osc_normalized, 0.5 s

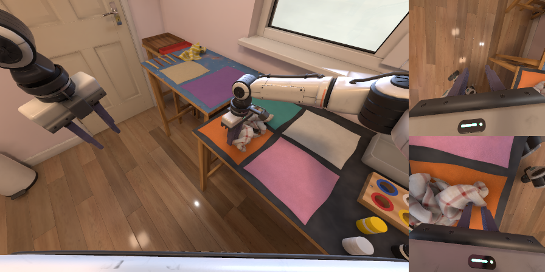R 544 -116 796, 0 0 -100, -67 74 0, 26. L 410 285 977, 13 0 -99, 86 -50 11, 50. Base. Camera 146 1 1305, 63 1 -77, 1 -100 0

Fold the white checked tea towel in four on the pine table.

[-0.004, 0.002, -0.003, 0.005, -0.003, 0.001, 0.74, 0.000, 0.000, 0.000, 0.000, 0.000, 0.000, 0.21, 0.000, 0.000, 0.000]
